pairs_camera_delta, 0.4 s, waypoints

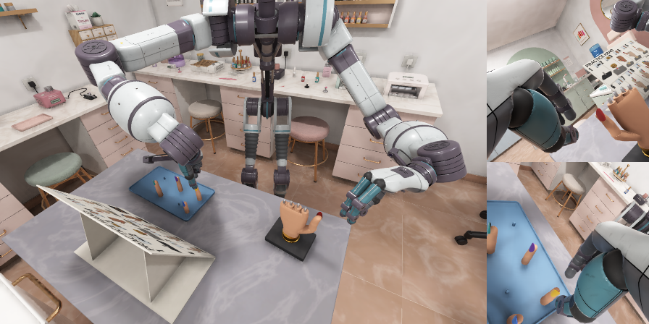R -172 60 797, 6 78 62, -8 -62 78, 18, tips 22 31 153, 23 85 155, 9 54 93. L 264 125 547, -56 78 26, 71 30 64, 11, tips 22 -42 153, 30 -73 155, 6 -73 155. Base. Camera 646, -6 -78 -62

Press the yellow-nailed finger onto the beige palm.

R: position x=+3 y=+39 z=+33 rotation rx=-0.2 ry=-1.5 rz=-1.1 grip=+1 thumb thumb_x=+0 thumb_y=+0 thumb_z=+0 index index_x=+0 index_y=+1 index_z=+0 middle middle_x=+0 middle_y=+0 middle_z=+1 | L: position x=+0 y=+0 z=-1 rotation rx=+0.0 ry=-0.4 rz=-0.2 grip=+1 thumb thumb_x=+0 thumb_y=+0 thumb_z=+0 index index_x=+0 index_y=+0 index_z=+0 middle middle_x=+0 middle_y=+0 middle_z=+0 | base forward=+0 left=+0 turn_left=+0.0
